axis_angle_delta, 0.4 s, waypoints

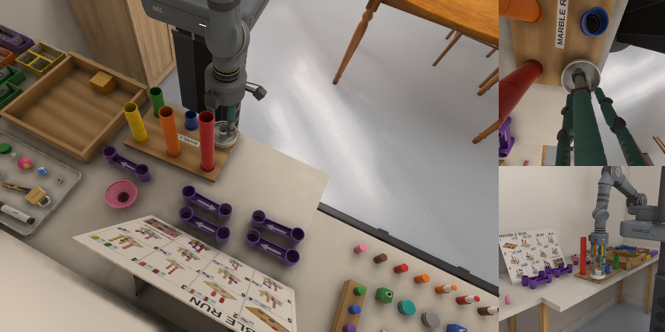R 254 204 88, 0 1 -100, -61 -79 -1, 49. Base. Camera 747 394 791, -49 -9 -87, -36 93 11

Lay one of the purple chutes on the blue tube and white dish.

position: 2.4 -3.2 10.9; rotation: -0.01 0.00 -1.00 7.9
base: 0.0 0.0 0.0
